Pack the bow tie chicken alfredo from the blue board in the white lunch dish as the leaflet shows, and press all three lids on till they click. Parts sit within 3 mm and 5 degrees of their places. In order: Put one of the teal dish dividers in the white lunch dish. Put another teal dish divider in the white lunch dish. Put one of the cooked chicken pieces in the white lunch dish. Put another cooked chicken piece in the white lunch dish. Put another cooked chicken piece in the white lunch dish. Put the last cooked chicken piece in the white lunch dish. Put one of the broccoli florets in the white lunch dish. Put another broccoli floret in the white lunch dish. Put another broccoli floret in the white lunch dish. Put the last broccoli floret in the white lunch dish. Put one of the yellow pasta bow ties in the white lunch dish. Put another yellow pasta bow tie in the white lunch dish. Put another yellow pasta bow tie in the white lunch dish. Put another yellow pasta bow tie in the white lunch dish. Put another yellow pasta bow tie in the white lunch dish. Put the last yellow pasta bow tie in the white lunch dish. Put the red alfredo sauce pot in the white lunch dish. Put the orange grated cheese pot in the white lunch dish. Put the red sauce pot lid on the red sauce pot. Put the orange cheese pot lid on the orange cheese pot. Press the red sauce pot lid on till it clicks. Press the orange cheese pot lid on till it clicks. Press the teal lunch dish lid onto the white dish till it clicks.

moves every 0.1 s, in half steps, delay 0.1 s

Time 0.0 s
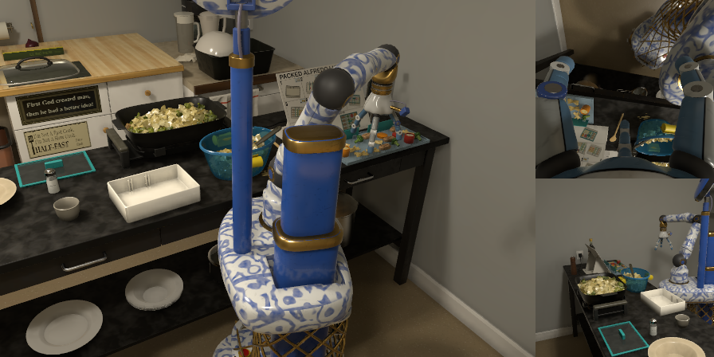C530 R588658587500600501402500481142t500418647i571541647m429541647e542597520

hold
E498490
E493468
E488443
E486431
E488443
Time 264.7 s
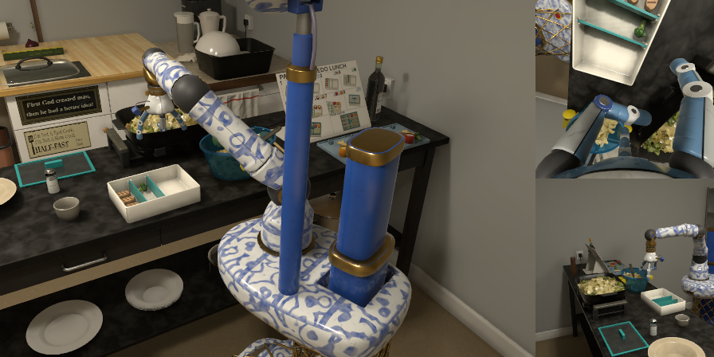C530 R420669605500600499462501593103t500529608i555532651m426543645e457606533

Rt500500499i482489502m519489508
Rt500499494i487492500m519489506
Rt500500496i489493499m520489504
Rt500499496i492495498m519489503
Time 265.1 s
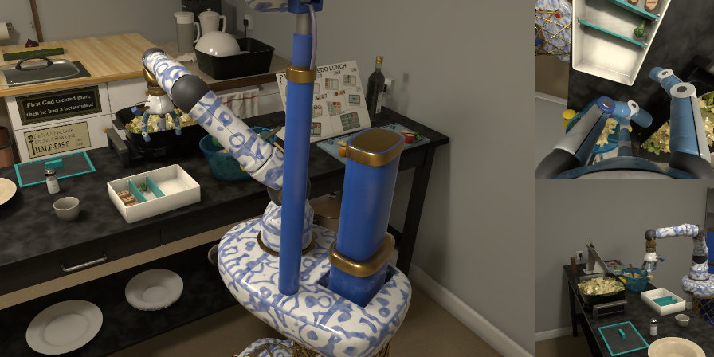C530 R420669605500600499462501593075t500528604i540523652m446531652e457607533

Rt500499496i493496498m515491501
Ri494496497m511493499
Rt500500497i494497497m507496498
Ri494497497m506496498
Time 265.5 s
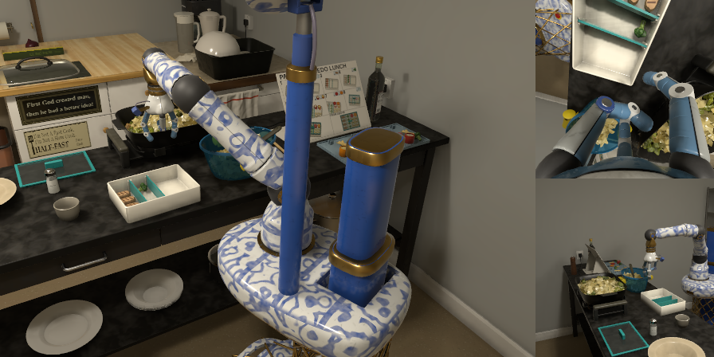C530 R420669605500600499462501593056t500527600i531518649m462522652e457607533

Rm506497497
Rm506497497 B499496496
Rt500500501m506497497 B497489488
Rm504497498 B495481479
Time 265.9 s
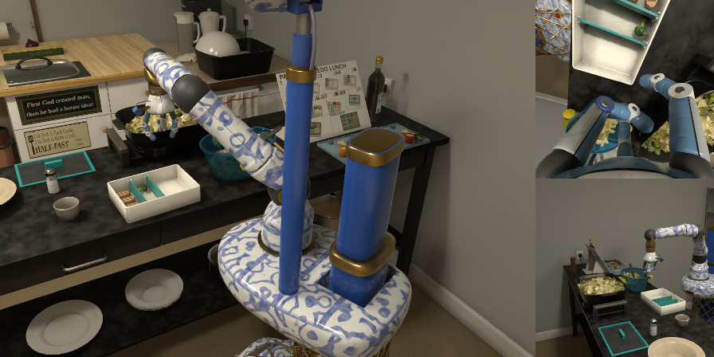C530 R423669607500600500464500593048t500528599i528516647m469518648e459607535

Rt500500502 B492475470
B490468462
Rt500500502 B488462455
B486456449
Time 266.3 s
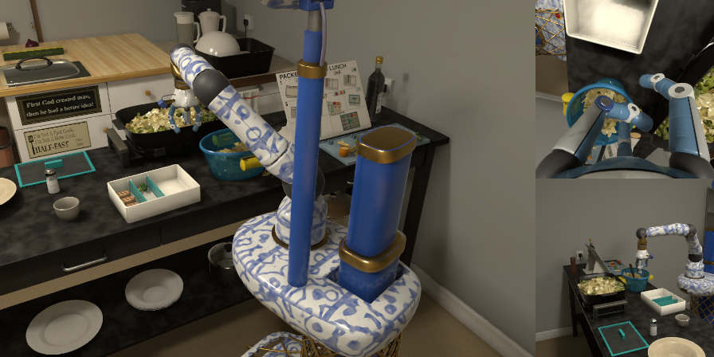C530 R446669626500600499474500597046t500528601i528516647m472516647e474607550

B484453444
B483450441
B482448439
B481446437
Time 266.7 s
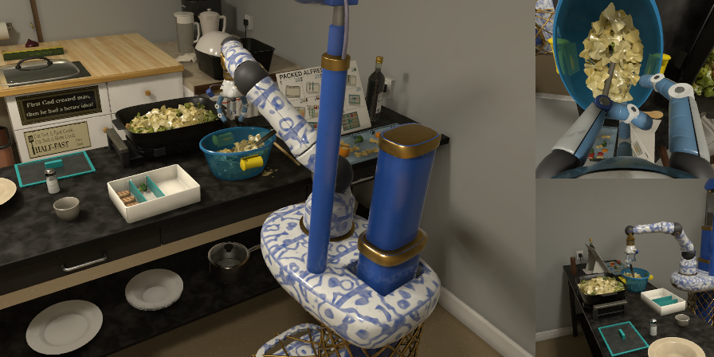C530 R486669650500600499491501600046t500528602i528516647m472516647e501607570

B481446437
B482447439
B484450442
B485454446
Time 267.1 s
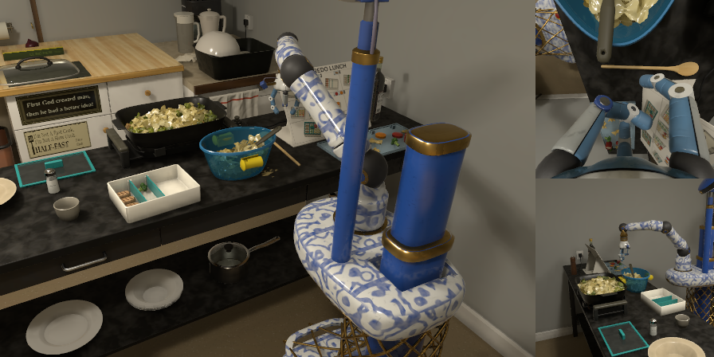C530 R533669667499600499509501600046t500528602i528516647m472516647e533607586

B487459452
B488465459
B491471466
B493477474
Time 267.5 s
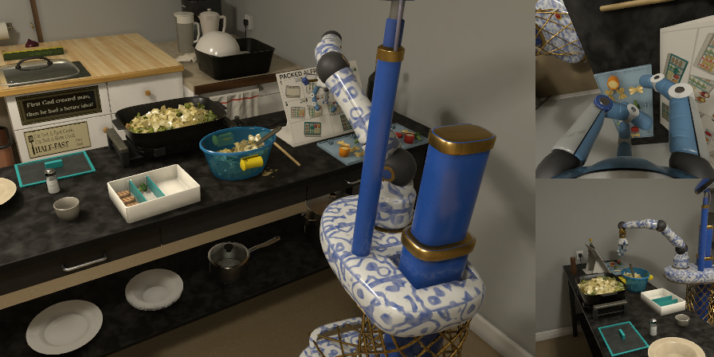C530 R566669674499600500521501598046t500528602i528516647m472516647e556607593

B496485483
B498493492
hold
hold
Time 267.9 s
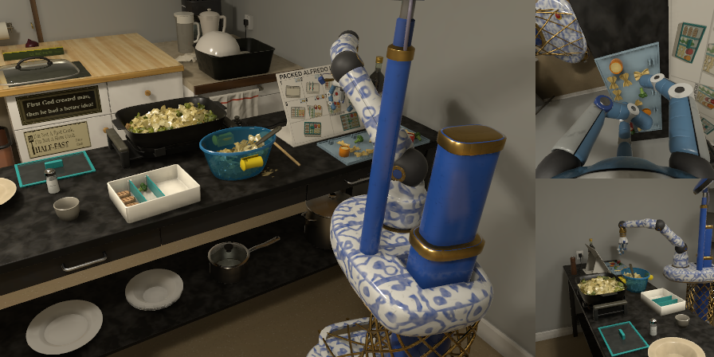C530 R575669675499600500524501597046t500528602i528516647m472516647e562606595

R522520516500508500500
R546542532500516500500
R560556544500524500500
R564560546502530500500
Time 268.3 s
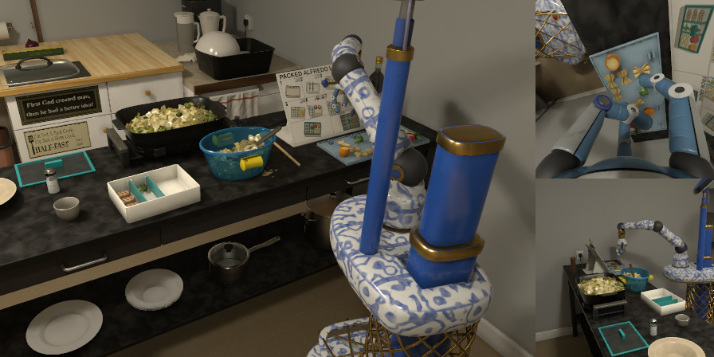C530 R582676681499600499534501594046t500528602i528516647m472516647e565611602

R566562548502536500500
R566564548502536498500
R568564549502532498500e536558554
R564558544502530500500
